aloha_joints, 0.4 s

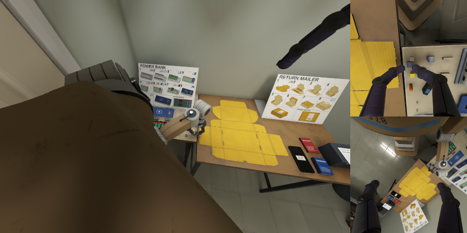R joints 162 -20 -132 58 14 95 156, 278 57 600, 0 0 -100, 0 100 0, 126, tips 0 -74 146, 0 74 147. L joints 5 2 4 94 9 -100 -51, 345 322 30, 0 0 -100, -78 62 0, 14, tips 0 16 146, 0 -15 147. Torso joints 674. Base. Head 60 52. Camera 51 67 684, 30 53 -79, 87 -50 0
[0.095, 0.031, 0.072, 1.645, 0.150, -1.743, -0.894, 0.11, 0.000, 0.016, 0.146, 0.000, -0.015, 0.147, 2.819, -0.349, -2.297, 1.005, 0.252, 1.665, 2.719, 1.00, 0.000, -0.074, 0.146, 0.000, 0.074, 0.147, 0.674, 0.000, 0.000, 0.000, 1.047, 0.916]

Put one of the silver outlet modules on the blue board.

[0.090, 0.025, 0.077, 1.612, 0.148, -1.704, -0.897, 0.11, 0.000, 0.016, 0.146, 0.000, -0.015, 0.147, 2.819, -0.349, -2.297, 1.005, 0.252, 1.665, 2.719, 1.00, 0.000, -0.074, 0.146, 0.000, 0.074, 0.147, 0.674, 0.000, 0.000, 0.000, 1.047, 0.916]
